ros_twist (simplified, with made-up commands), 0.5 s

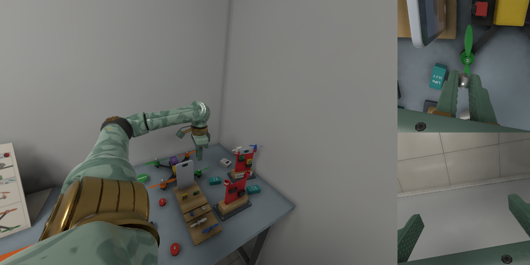R 398 -379 137, 0 0 -100, 0 100 0, 110. L 406 506 137, -1 0 -100, 27 96 0, 14. Base. Head 60 26. Camera 156 80 502, 45 78 -44, 86 -50 0

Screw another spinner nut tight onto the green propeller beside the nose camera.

right_twist: {linear: {x: 0.000, y: 0.000, z: 0.000}, angular: {x: 0.00, y: 0.00, z: 0.00}}
right_gripper: {position: 0.110}
left_twist: {linear: {x: 0.002, y: 0.008, z: -0.112}, angular: {x: 0.00, y: -0.01, z: 0.07}}
left_gripper: {position: 0.000}
cmd_vel: {linear: {x: 0.000, y: 0.000}, angular: {z: 0.000}}
head: {pan: 0.00, tilt: 0.00}
